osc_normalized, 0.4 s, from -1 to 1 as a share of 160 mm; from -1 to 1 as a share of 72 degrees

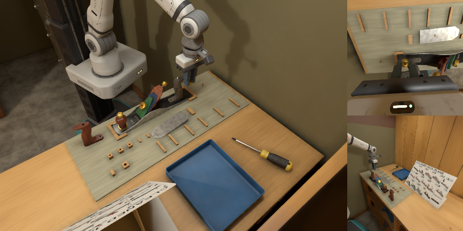R 558 -8 944, -1 0 -100, -29 -96 1, 19. Camera 893 -594 1510, -38 54 -75, 81 58 1

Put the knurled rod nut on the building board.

[0.171, 0.062, -0.451, 0.000, -0.005, -0.012, 0.77]
